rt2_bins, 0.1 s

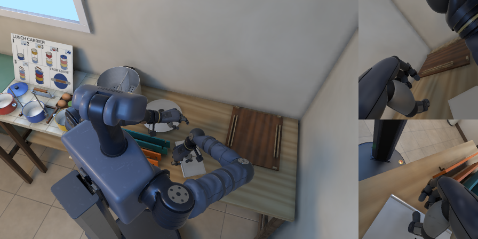R 377 17 56, 18 -11 -98, -83 52 -21, 12, tips 18 28 106, 17 66 107, 7 43 74, -10 40 66, -21 39 60. L 489 140 156, 44 -27 -86, -72 46 -52, 27, tips 15 -18 124, 15 -76 126, 6 -43 74, -10 -40 66, -22 -39 59. Base. Camera -120 -427 1325, 43 41 -80, 71 -71 1

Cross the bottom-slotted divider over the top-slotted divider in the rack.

0 128 129 126 129 128 128 223 128 128 128 128 128 128 128 128 128 128 128 128 128 128 128 120 125 121 123 121 127 183 128 128 128 128 128 128 128 128 128 128 128 128 128 128 128 128 128 128
